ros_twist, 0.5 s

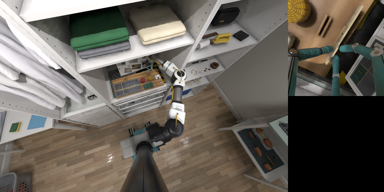R 710 -328 106, 0 0 -100, 100 -2 0, 16, tips 0 -14 200, 13 8 200, -12 7 200. Base. Camera 42 -28 1029, 37 -12 -92, -33 -95 0

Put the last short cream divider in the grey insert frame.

twist: {linear: {x: 0.000, y: 0.000, z: 0.000}, angular: {x: 0.00, y: 0.00, z: 0.00}}
gripper: {position: 0.000}
thumb: {thumb_x: 0.000, thumb_y: 0.003, thumb_z: -0.001}
index: {index_x: -0.014, index_y: -0.008, index_z: -0.002}
middle: {middle_x: 0.004, middle_y: -0.002, middle_z: -0.001}
cmd_vel: {linear: {x: 0.000, y: 0.000}, angular: {z: 0.000}}
